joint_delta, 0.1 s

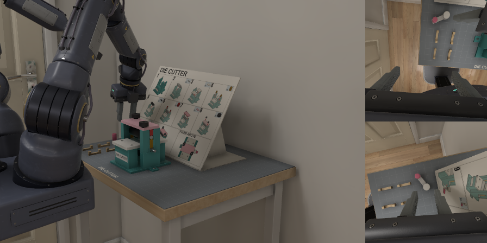R joints -45 51 -18 86 15 43 -55, 475 114 105, 7 31 -95, 98 -22 0, 35. L joints -23 6 -12 121 -21 59 17, 339 199 170, 0 -1 -100, -10 -99 1, 110. Torso joints 502. Base. Camera -352 -1029 422, 67 70 -23, 72 -69 1

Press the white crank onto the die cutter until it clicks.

R553536555474489501389500 L500499500500500501500500 B500500500
